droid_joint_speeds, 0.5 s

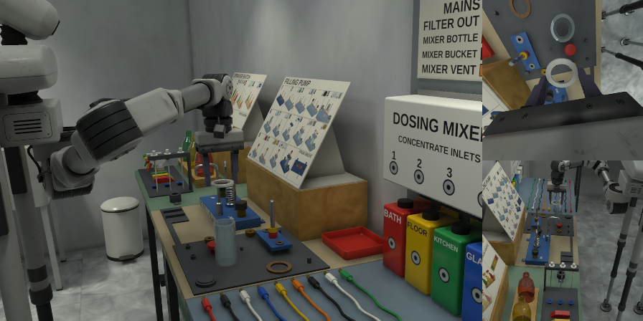R joints 79 111 -70 123 -61 95 -41, 595 -70 185, -1 0 -100, -100 1 1, 57. Torso joints 550. Base. Camera 315 -1135 485, 29 93 -23, 95 -31 -5

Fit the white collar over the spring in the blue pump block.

[-0.85, 0.10, -0.11, -0.47, -0.01, 0.08, 0.40, 0.54, -0.003, 0.000, 0.000, 0.000]
